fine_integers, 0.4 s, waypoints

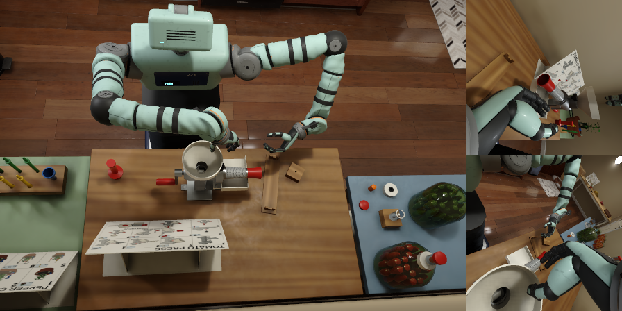R 431 112 1101, 11 -24 -96, -22 94 -26, 43, tips 13 12 104, 18 67 105, 3 67 105. L 352 306 969, -10 -97 24, -75 23 62, 24, tips 13 -21 105, 18 -58 106, 3 -57 105. Base. Camera 892 -23 2173, -37 15 -92, 10 99 12
43081,11205,110124,-3521,30132,-3842,4285,1261,1196,10439,1802,6748,10539,344,6734,10526,35206,30564,96902,11987,-6460,6604,2393,1267,-2111,10452,1781,-5787,10561,347,-5742,10541,0,0,0

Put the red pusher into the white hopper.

42880,3111,113424,-4317,31317,-3657,4584,1271,1035,10434,1798,6875,10535,348,6841,10518,35200,30524,96918,11992,-6463,6603,2384,1237,-2064,10468,1781,-5728,10559,351,-5661,10547,-8,-3,1
